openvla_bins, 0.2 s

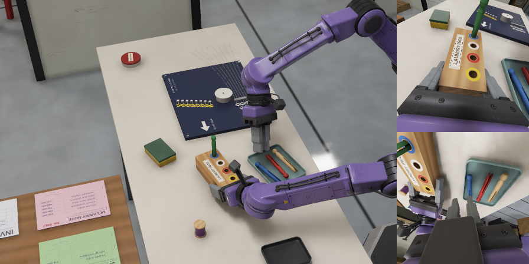R 178 43 1870, 7 98 21, 71 -19 68, 19. L 79 146 1856, -39 -13 91, 89 -33 33, 74. Camera 1345, -5 -76 -65

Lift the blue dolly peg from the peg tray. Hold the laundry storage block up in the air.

132 135 130 111 145 119 52 128 128 128 128 128 128 173
